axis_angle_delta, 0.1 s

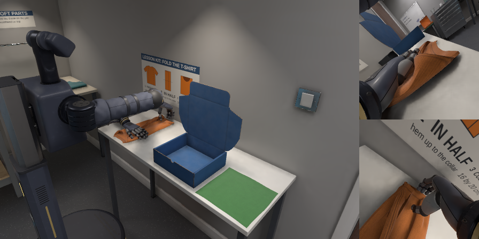R 690 1 851, -1 0 -100, 100 0 -1, 46, tips 15 17 124, 21 77 125, 4 77 125, -13 78 122, -28 80 110. L 439 -12 769, -1 -47 -88, -1 88 -47, 30, tips 55 -104 74, 27 -144 97, 5 -154 102, -17 -145 98, -40 -123 85. Base. Camera -269 -1077 1549, 64 63 -44, 70 -71 1

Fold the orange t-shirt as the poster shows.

right position: 0.0 -0.1 -1.3; rotation: 0.21 -0.95 -0.24 0.1; gripper: 4.6; thumb: 0.0 0.0 0.0; index: 0.0 0.0 0.0; middle: 0.0 0.0 0.0; ring: 0.0 0.0 0.0; little: 0.0 0.0 0.0
left position: -0.1 0.0 -0.9; rotation: -0.54 -0.84 -0.09 0.5; gripper: 3.0; thumb: 0.1 0.0 0.0; index: 0.0 0.0 0.0; middle: 0.0 0.1 0.0; ring: 0.0 0.0 0.0; little: 0.0 0.0 0.0
base: 0.0 0.0 0.0
